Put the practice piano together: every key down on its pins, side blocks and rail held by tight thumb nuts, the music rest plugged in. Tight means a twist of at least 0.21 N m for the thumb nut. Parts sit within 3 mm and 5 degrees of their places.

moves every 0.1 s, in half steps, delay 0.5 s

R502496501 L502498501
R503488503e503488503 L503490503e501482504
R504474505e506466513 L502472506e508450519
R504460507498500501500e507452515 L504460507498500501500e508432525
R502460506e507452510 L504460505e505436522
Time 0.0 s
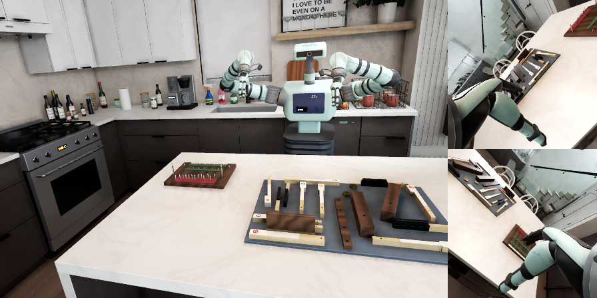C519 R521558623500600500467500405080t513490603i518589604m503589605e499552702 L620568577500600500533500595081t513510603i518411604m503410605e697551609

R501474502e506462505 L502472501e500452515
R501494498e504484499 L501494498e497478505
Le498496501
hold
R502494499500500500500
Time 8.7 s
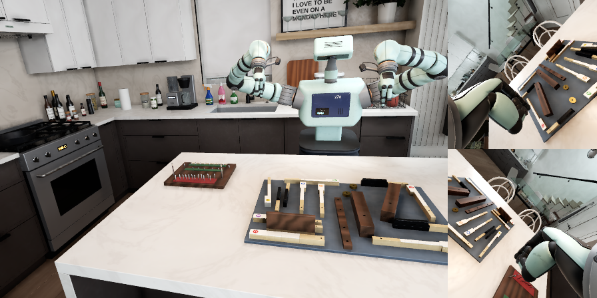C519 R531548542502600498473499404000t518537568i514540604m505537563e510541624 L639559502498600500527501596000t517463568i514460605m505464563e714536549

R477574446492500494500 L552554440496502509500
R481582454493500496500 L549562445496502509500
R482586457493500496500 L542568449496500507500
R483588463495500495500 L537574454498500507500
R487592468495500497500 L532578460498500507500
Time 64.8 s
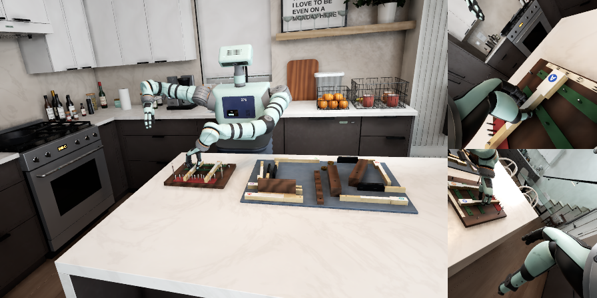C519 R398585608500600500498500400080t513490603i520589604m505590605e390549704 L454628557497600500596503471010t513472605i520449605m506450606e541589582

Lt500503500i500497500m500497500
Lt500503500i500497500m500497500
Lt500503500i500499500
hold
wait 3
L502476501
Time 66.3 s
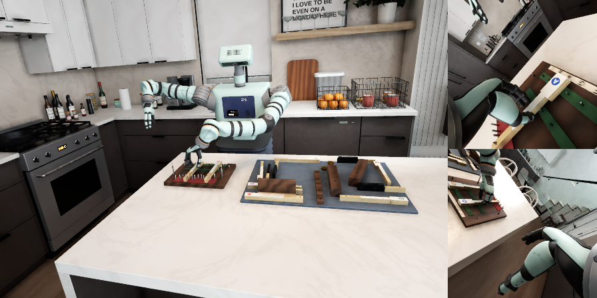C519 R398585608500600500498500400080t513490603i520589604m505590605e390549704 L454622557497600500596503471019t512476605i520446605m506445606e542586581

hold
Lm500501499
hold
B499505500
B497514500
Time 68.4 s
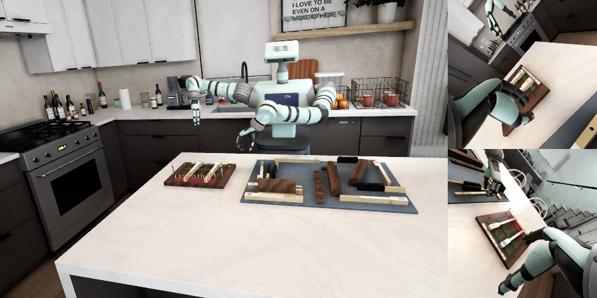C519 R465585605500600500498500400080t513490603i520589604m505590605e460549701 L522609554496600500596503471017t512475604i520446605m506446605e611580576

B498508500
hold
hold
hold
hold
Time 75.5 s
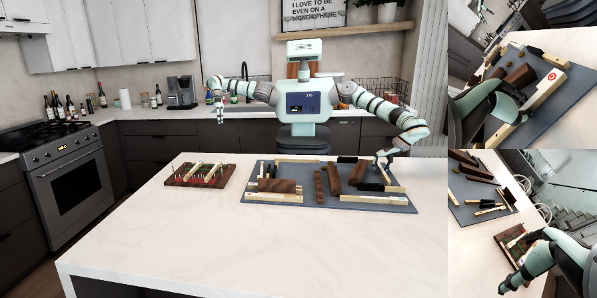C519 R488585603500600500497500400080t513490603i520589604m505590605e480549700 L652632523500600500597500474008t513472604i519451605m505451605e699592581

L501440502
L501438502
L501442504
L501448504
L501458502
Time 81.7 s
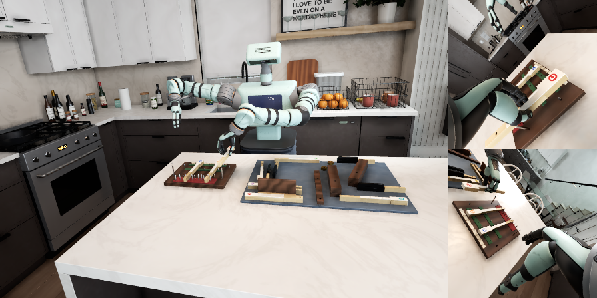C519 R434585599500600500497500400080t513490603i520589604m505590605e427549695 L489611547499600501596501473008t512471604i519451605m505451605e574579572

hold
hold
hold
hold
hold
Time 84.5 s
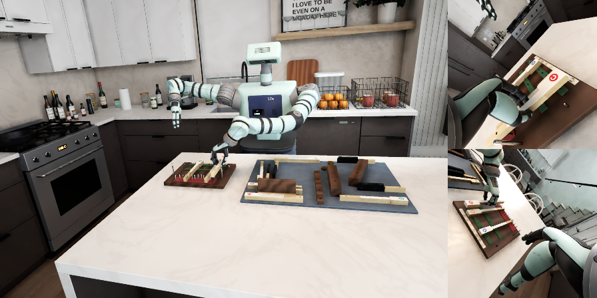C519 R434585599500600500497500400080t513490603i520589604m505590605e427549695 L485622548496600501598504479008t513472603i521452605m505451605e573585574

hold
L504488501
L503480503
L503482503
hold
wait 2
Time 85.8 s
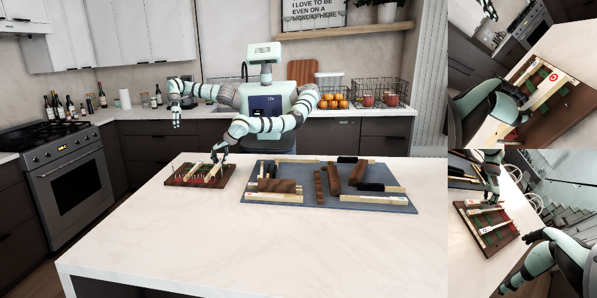C519 R434585599500600500497500400080t513490603i520589604m505590605e427549695 L485620548496600500598504479008t513472603i521452605m505451605e573584574

hold
hold
hold
L502498501500502500500
L503500503501504498500
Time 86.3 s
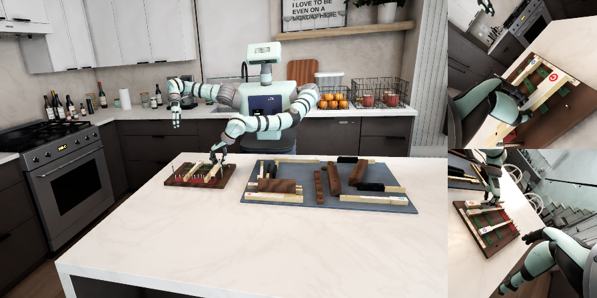C519 R434585599500600500497500400080t513490603i520589604m505590605e427549695 L484621548502600499598498479008t513472604i520452605m505451604e570582575

L503498503501504498500
hold
L503500503
L503504503
L502504501
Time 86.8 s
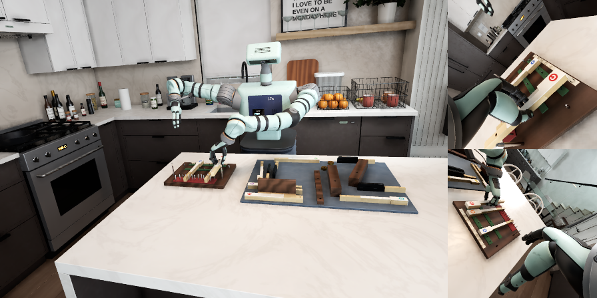C519 R434585599500600500497500400080t513490603i520589604m505590605e427549695 L484621548503600500597497478008t513472604i520452605m505451604e568581576

L504504501
hold
hold
L503496503
hold
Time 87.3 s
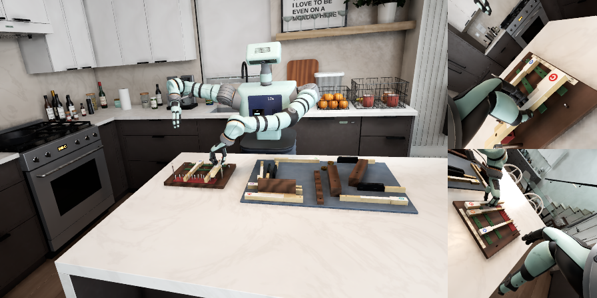C519 R434585599500600500497500400080t513490603i520589604m505590605e427549695 L484622548504600500597496477008t513472604i520452605m505451604e567581577

hold
L503502503
L503506503499500498500
L503506503
L503502503498498501500
L503502503496498501500
L504502505494500502500
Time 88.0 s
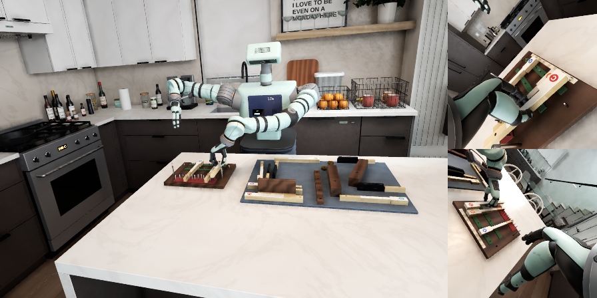C519 R434585599500600500497500400080t513490603i520589604m505590605e427549695 L484623548504600500597496477008t513472604i520452605m505451604e567582577

L504502505
hold
L503498503
hold
hold
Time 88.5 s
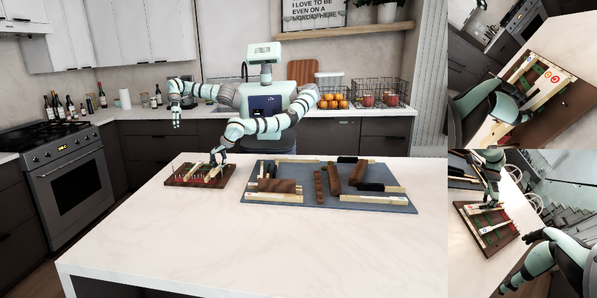C519 R434585599500600500497500400080t513490603i520589604m505590605e427549695 L483625548504600498597495478008t513472604i520452605m505451604e568583576

L503500503
L503502503m500502499
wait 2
Lt501493498i499504499m500502500
Lt500497500i500501500m500501500
Lt500501500i500499500m500499500
Lt500501500i500499500
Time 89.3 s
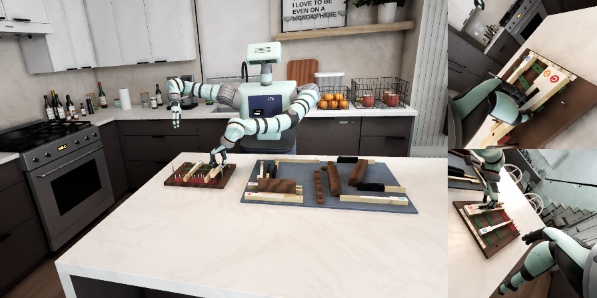C519 R434585599500600500497500400080t513490603i520589604m505590605e427549695 L483626549504600497597496478008t512472604i519452605m506451604e568584577

L504500501t500502500i500498500m500497500
Lt500502500i500497500
Lm500496501
Lm500496501
Lt501500500m500496501
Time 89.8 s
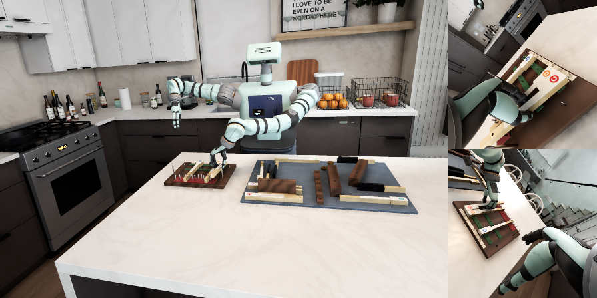C519 R434585599500600500497500400080t513490603i520589604m505590605e427549695 L483626549504600497597496478011t512474605i519451605m506451604e568584577

Lm500495501
hold
hold
L502480501t500499500m500495502
L508464500
L536462494i500499500m500499501
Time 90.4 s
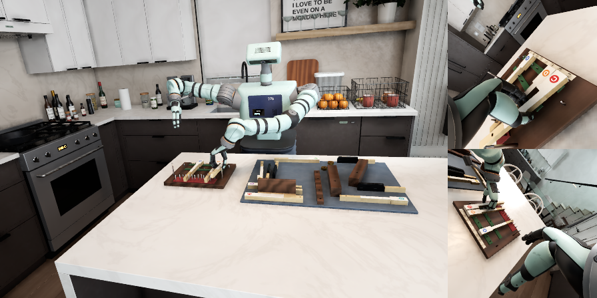C519 R434585599500600500497500400080t513490603i520589604m505590605e427549695 L484626549504600497597496477014t512476604i519448605m505450603e568584576

L567470487501500502500i500498500
L591482482503500503500t500501500m500501500
L604492478e595518468
L606498478502500501500e595514477
L604498478504500501500
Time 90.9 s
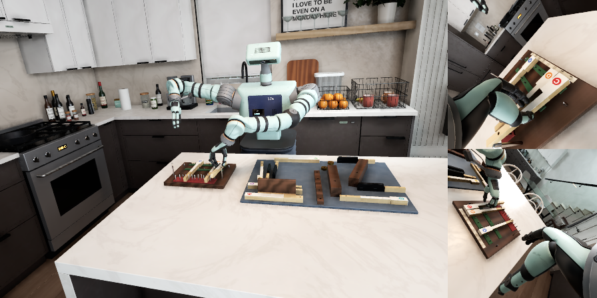C519 R434585599500600500497500400080t513490603i520589604m505590605e427549695 L486621548504600496597495478016t513475604i519448605m505445605e572583574

L604498476504500501500
L604498476i500499500
L596498479502500501500
L582500482
L563504486
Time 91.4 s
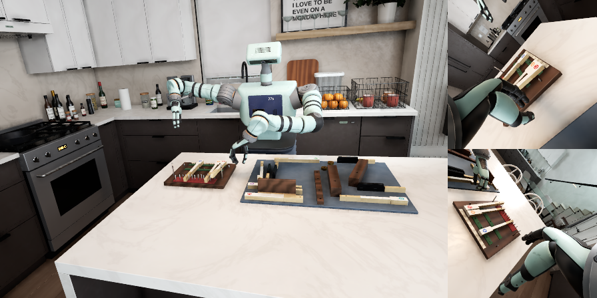C519 R434585599500600500497500400080t513490603i520589604m505590605e427549696 L512619542501600498598498478017t513476605i520446605m505446605e598588566

L541506492502500499500
L520502498
hold
L502498501
hold
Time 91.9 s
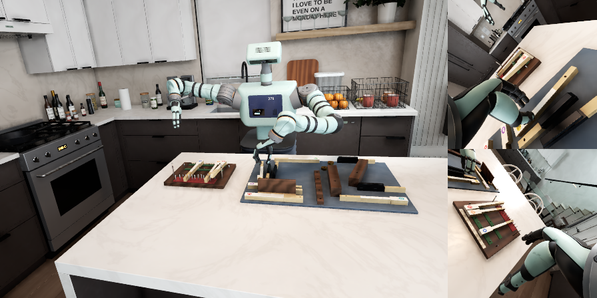C519 R434585599500600500497500400080t513490603i520589604m505590605e427549696 L535619536500600499598500478018t513476604i520446605m505446605e618590567

hold
hold
hold
L501498502
hold
hold
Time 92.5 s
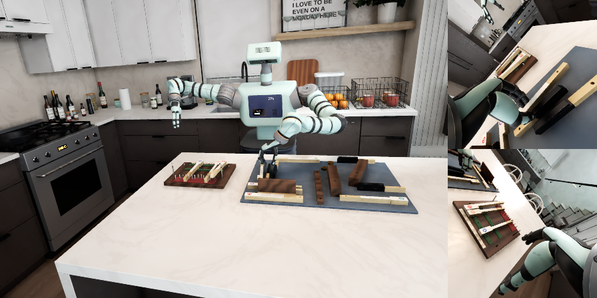C519 R434585599500600500497500400080t513490603i520589604m505590605e427549696 L537620536500600500598500478018t513476604i520445605m505446605e619590567

hold
L502508506
L501520512
L499526513
L500526508
L503524503
L502518501
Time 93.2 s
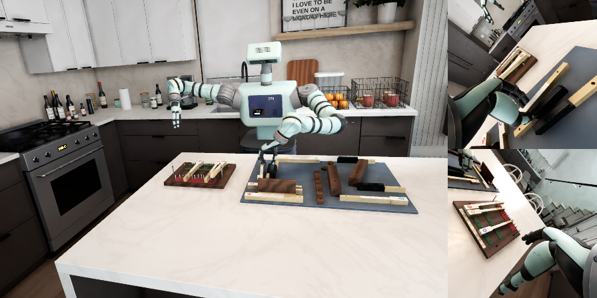C519 R434585599500600500497500400080t513490603i520589604m505590605e427549696 L537621536500600500598500478018t513476604i520445605m505446605e619591567

L502510501
hold
hold
hold
Lt500495500i500504500m500505500
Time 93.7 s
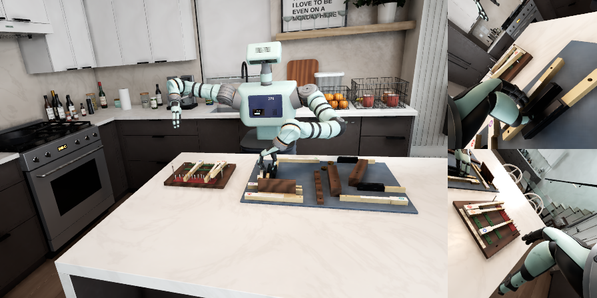C519 R434585599500600500497500400080t513490603i520589604m505590605e427549696 L537628538500600500598500478018t513476604i520445605m505446605e619595569

hold
Lt500495500i500504500m500505500
Lt500495500i500504500m500505500
Lt500500499i500504500m500503500
Li500504500m500500499
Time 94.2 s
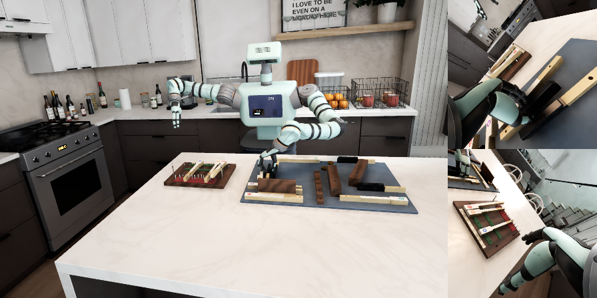C519 R434585599500600500497500400080t513490603i520589604m505590605e427549696 L537629538500600500598500478017t513475605i520446605m505446605e619596569

Lt500496499i500501500m500502499
Lt501491498i500501499m500503499
Lt501487497i499502498m499505498
Lt501487496i499504498m499506497
hold
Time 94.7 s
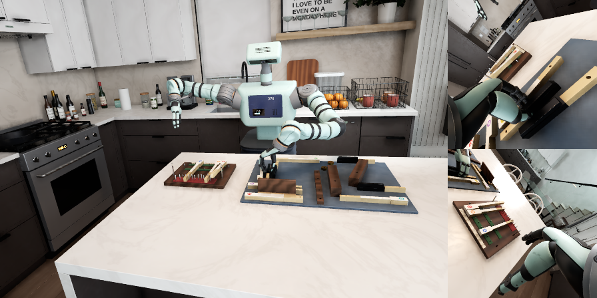C519 R434585599500600500497500400080t513490603i520589604m505590605e427549696 L537629538500600500598500478009t513473604i520452605m506451606e619596569

L502492501t501489497
L502482501
L502468501
L502458501
L502448501
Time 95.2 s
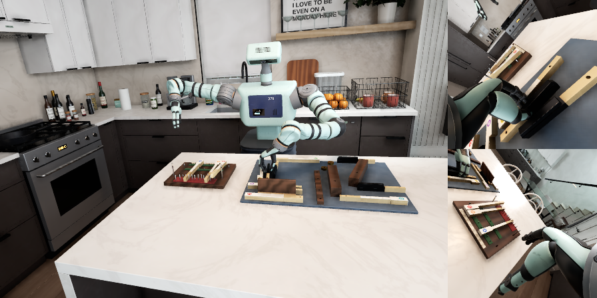C519 R434585599500600500497500400080t513490603i520589604m505590605e427549696 L537629538500600500598500478006t513470604i520451605m505452605e619596569

L502440501
L501438504
L502440501
L504448501
L502458501502500501500
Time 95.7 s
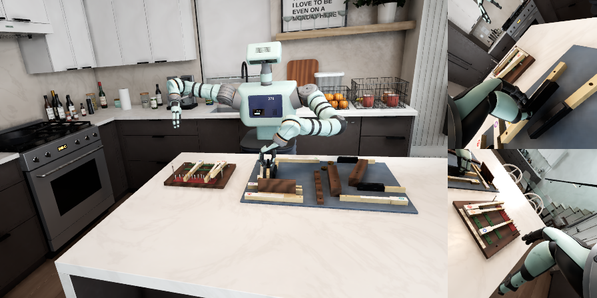C519 R434585599500600500497500400080t513490603i520589604m505590605e427549696 L537620538500600500598500478006t513470605i520451605m505452605e620591567

L501472502
L502488501
hold
hold
Lt500490496i499505498 B500499500
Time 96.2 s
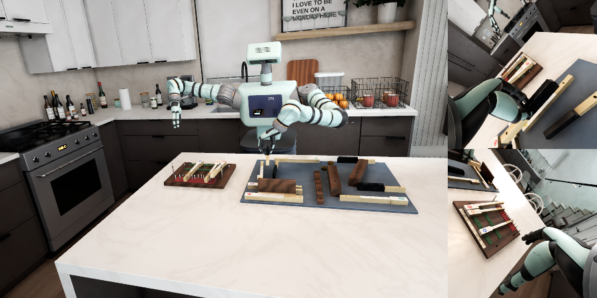C519 R434585599500600500497500400080t513490603i520589604m505590605e427549696 L537606538500600500598500478006t513470605i520451605m505452605e619582565

B501490500
B502475501
B503462502
B504455502
B504456502
B503466501
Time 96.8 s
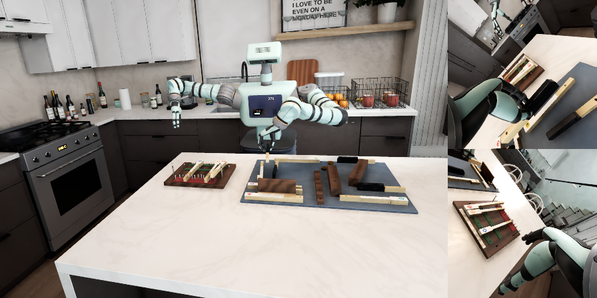C519 R434584599500600500497500400080t513490603i520589604m505590605e425549696 L537605538499600501598501478006t513470604i519451605m505452605e618582565

L515496500 B501482501
hold
hold
hold
hold
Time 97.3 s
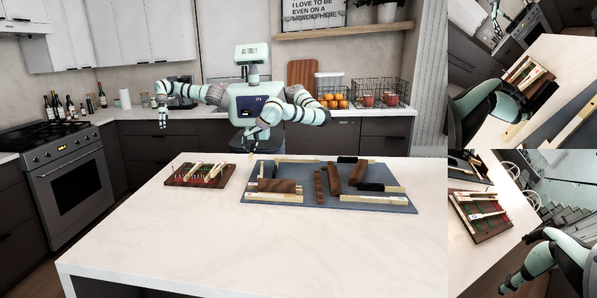C519 R411586603501600500498500400080t513490603i520589604m505590605e404549699 L514605542501600500598500479006t513470604i519451605m505452605e597582570

hold
hold
hold
hold
Lt499490497m500507497
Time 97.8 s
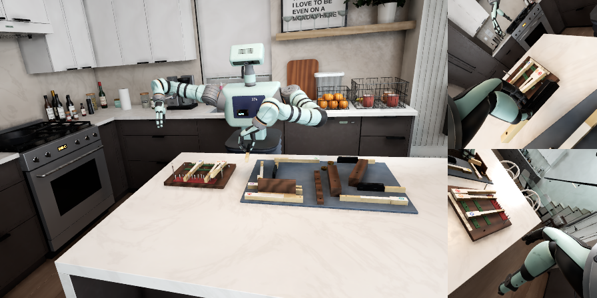C519 R413584603499600500498500400080t513490603i520589604m505590605e403549699 L516605542499600501598501479006t513470604i519451605m505452605e597582570

hold
L490492503
L476486503500502500500
L459488501499504498500
L444494499498506499500
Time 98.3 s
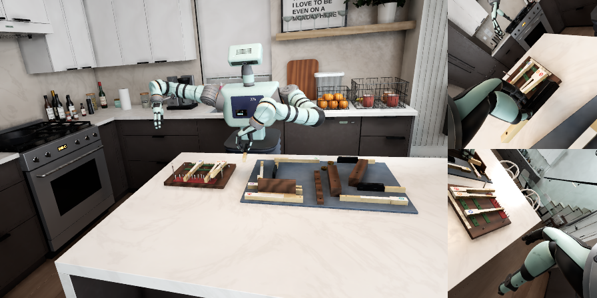C519 R411585603500600500498500400080t513490603i520589604m505590605e403549699 L514605543500600501598500479006t513470604i519451605m505452605e597582570

L427500500498508501500
L415506499498508501500
L410514498498508499500
L415524499496508499500
L432532500496506501500
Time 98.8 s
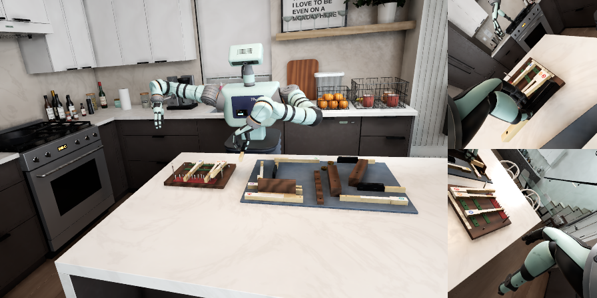C519 R411585603500600500498500400080t513490603i520589604m505590605e403549699 L507603542501600501597500477006t512470604i519451605m505452605e587579569

L452538501496504501500
L473536501
L490530501498502501500
L498518501
hold
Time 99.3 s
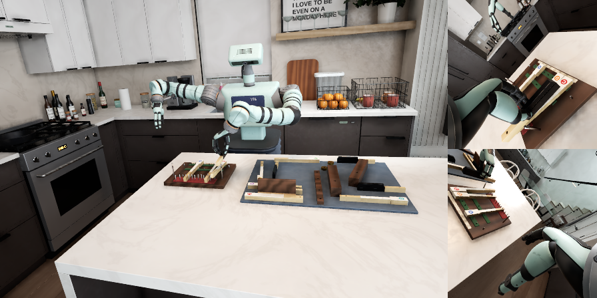C519 R411585603500600500498500400080t513490603i520589604m505590605e403549699 L484608542502600500595498469006t512470604i519451605m505452605e562578572

Li500503499
hold
hold
L505502503499496502500
L507506502499492504500
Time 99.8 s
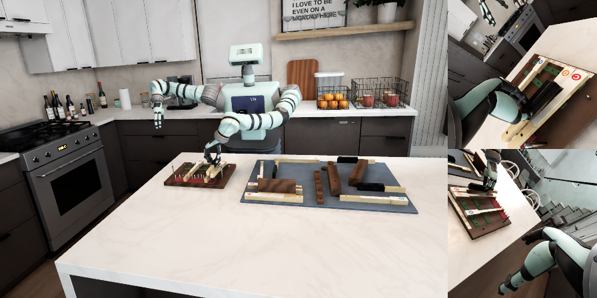C519 R411585603500600500498500400080t513490603i520589604m505590605e403549699 L478616541502600499594498467006t512470604i519451605m505452605e557580575

L507504502
hold
hold
hold
hold
hold
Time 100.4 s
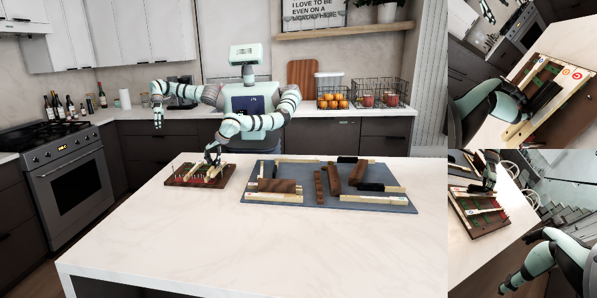C519 R411585603500600500498500400080t513490603i520589604m505590605e403549699 L478618541500600498596499470006t512470604i520451605m505452605e559582574

L504500501498500501500
L502504501
L503506503
L503504503
hold
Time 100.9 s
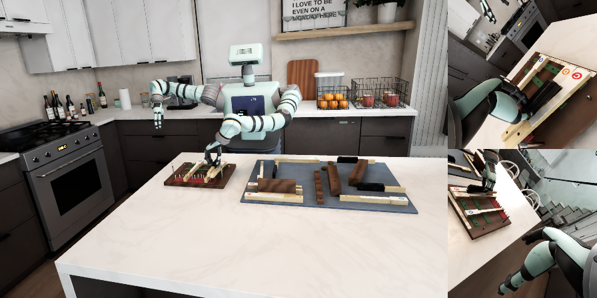C519 R411585603500600500498500400080t513490603i520589604m505590605e403549699 L478618541500600498596500471006t512470604i520451605m505452605e559582574

L502498501
hold
Lt501489497
hold
hold
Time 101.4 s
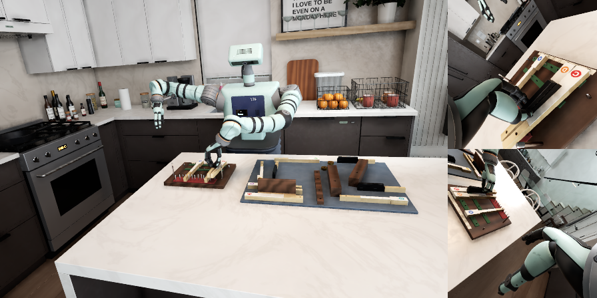C519 R411585603500600500498500400080t513490603i520589604m505590605e403549699 L478620541500600498596499471006t512470604i520451605m505452605e560583574

L502494499507500496500
L502494499512498492500
L501498502
L501504502
L505506503498500499500
L505506503496500501500
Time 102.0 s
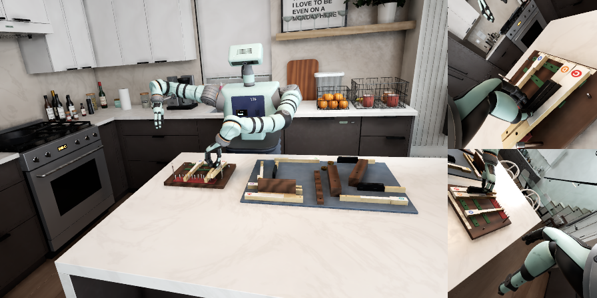C519 R411585603500600500498500400080t513490603i520589604m505590605e403549699 L478620541500600498596499471006t512470605i520451605m505452605e558582575

L503506503494500502500
L504506505494500502500
L504506505494500502500
L504506505
L505502503498500501500
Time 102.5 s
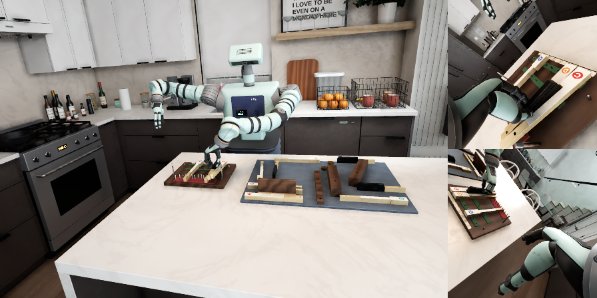C519 R411585603500600500498500400080t513490603i520589604m505590605e403549699 L478621541504600502596497471006t512470605i520451605m505452605e556581575

hold
hold
hold
hold
Lm499508496
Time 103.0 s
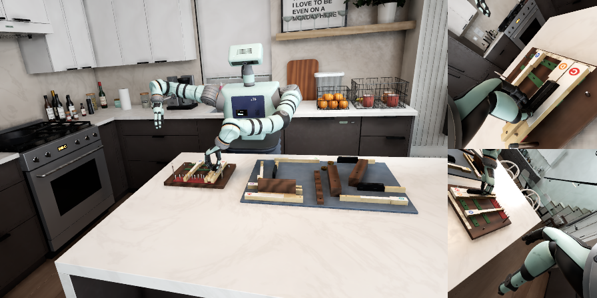C519 R411585603500600500498500400080t513490603i520589604m505590605e403549699 L478624542503600498596497471006t512470605i520451605m505452605e558584575

hold
L503498503
L503502503
hold
L504498501
hold
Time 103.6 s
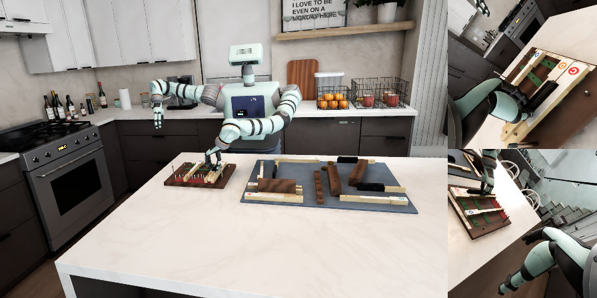C519 R411585603500600500498500400080t513490603i520589604m505590605e403549699 L478624542502600498596497471006t512470605i520451605m505452605e558584575

hold
Lt501491497i500502499m500506497
Lt500497499i500501500m500502499
Lt500501500i500499500m500499500
Lt500502500i500499500m500499500
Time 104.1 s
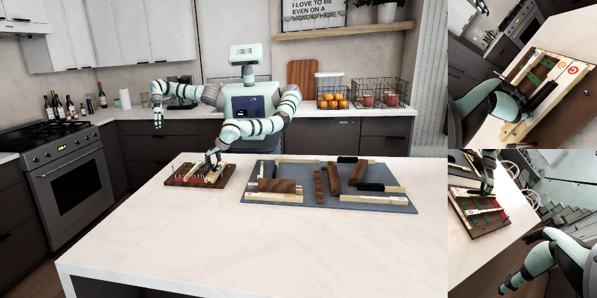C519 R411585603500600500498500400080t513490603i520589604m505590605e403549699 L478624542502600498596497471006t512471605i520451605m505452605e558584575

Lt500502500i500498500m500498500
Lt500503500i500497500m500498500
Lt500504500i500496500m500496500
Lt500504500i500498500
Li500501500m500498500
Lt500501500i500501500
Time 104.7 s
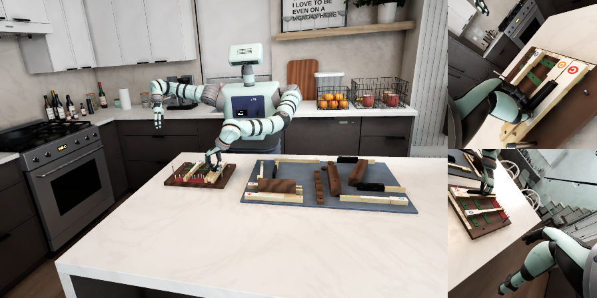C519 R411585603500600500498500400080t513490603i520589604m505590605e403549699 L478624541502600498596497471010t512472605i520450605m505450605e558584575

Li500501500
Lt500501500
hold
hold
L503480503
L503460503
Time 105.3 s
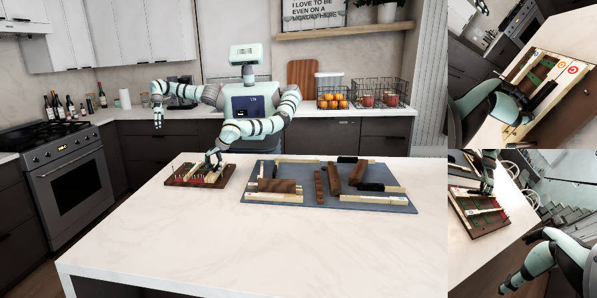C519 R411585603500600500498500400080t513490603i520589604m505590605e403549699 L478624541502600498596497471017t512477605i520448605m505447605e558584575

L502448501t501499500i500499500
L503442503i500498500m500499500
L503446503
L502454501
L504472501t500499500i500499501
hold
L503496503
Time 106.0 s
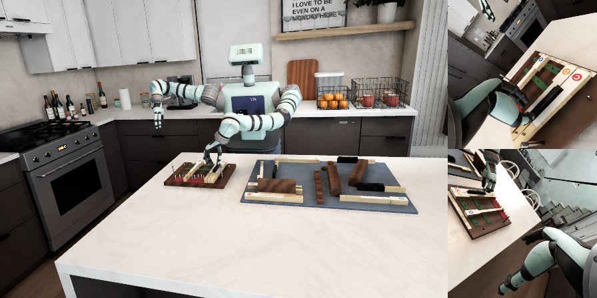C519 R411585603500600500498500400080t513490603i520589604m505590605e403549699 L478615542502600498596497471017t513477605i520447605m505447605e558579574

hold
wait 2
B500504500
B500516499
B501528498
B501532498
